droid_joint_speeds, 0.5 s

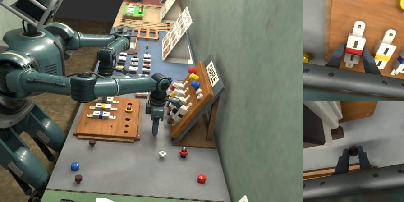R joints 98 17 -104 61 -78 84 -147, 583 -111 836, 0 0 -100, 18 -98 0, 21. L joints 87 32 -83 126 91 -96 102, 323 78 844, 0 0 -100, 14 -99 0, 44. Torso joints 260. Base. Camera 696 -1318 1595, -10 88 -46, 98 15 8

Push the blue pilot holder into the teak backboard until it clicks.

[0.28, 0.27, 0.06, 0.78, 0.11, 0.10, -0.17, 1.00, 0.17, 0.18, 0.21, -0.12, 0.27, -0.18, -0.26, 0.60, -0.001, 0.000, 0.000, 0.000]
